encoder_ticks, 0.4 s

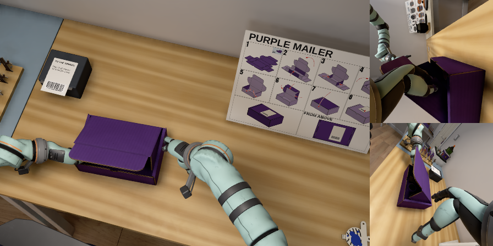R joints 57 73 -62 114 106 -54 -3, 435 -193 198, 0 -1 -100, 42 91 -1, 81, tips 13 -10 103, 18 89 104, 3 90 105. L joints 20 48 -49 120 41 -30 -35, 401 74 103, 72 -19 -67, 10 98 -17, 0, tips 14 -40 103, 17 -53 104, 3 -43 106. Torso joints 320. Base. Camera 84 -366 1346, 36 16 -92, 38 -92 -1
2701,2883,1347,3343,3256,1434,2013,81,13,-10,103,18,89,104,3,90,105,2273,2589,1488,3412,2511,1701,1648,0,14,-40,103,17,-53,104,3,-43,106,320,0,0,2048

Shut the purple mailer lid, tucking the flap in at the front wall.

2809,2793,1282,3236,3301,1321,2238,81,13,-10,103,17,89,104,3,89,105,2272,2589,1488,3410,2512,1705,1649,0,9,-68,85,17,-48,102,7,-16,86,320,0,0,2048
